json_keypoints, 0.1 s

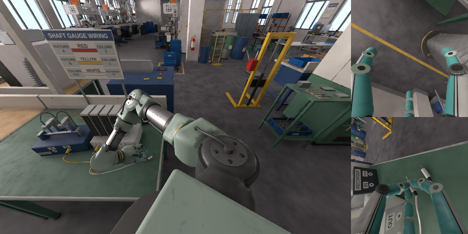R 430 -319 54, -9 -75 -65, 7 65 -76, 6, tips 0 -8 144, 13 4 145, -11 4 146. L 399 356 359, 0 0 -100, 0 -100 0, 142, tips 0 82 147, 71 -41 147, -71 -41 147. Base. Head -60 40. Camera 69 -72 653, 38 -66 -64, -87 -50 0
{"right": {"points": [440.1, -229.0, 132.7, 428.8, -327.8, 64.3, 430.7, -310.8, 44.5], "thumb": [0.0, -8.3, 144.2], "index": [12.7, 4.0, 145.4], "middle": [-11.0, 4.1, 145.7]}, "left": {"points": [398.9, 355.5, 478.8, 398.7, 274.5, 358.7, 398.7, 436.6, 358.8], "thumb": [0.0, 82.0, 146.6], "index": [71.1, -41.0, 146.5], "middle": [-71.1, -41.0, 146.5]}, "base": [0.0, 0.0, 0.000], "head": [-1.046, 0.698]}

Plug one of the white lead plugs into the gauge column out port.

{"right": {"points": [430.0, -205.6, 138.8, 445.7, -301.1, 67.1, 443.4, -288.1, 52.1], "thumb": [0.0, -7.7, 143.9], "index": [6.3, 3.5, 142.9], "middle": [-5.0, 3.2, 143.2]}, "left": {"points": [399.1, 355.8, 478.6, 398.9, 274.7, 358.6, 398.9, 436.8, 358.6]}, "base": [-0.2, 0.0, 0.000]}
